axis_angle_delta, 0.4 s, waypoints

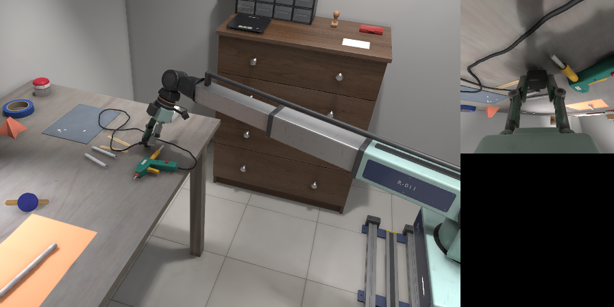R 1040 -193 43, 31 34 -89, -74 67 0, 35. Base. Camera 461 879 855, 21 -79 -58, -95 -30 6

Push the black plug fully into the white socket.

position: 0.1 -0.7 7.0; rotation: -0.12 -0.23 -0.97 0.8; gripper: 0.0
base: 0.0 0.0 0.0
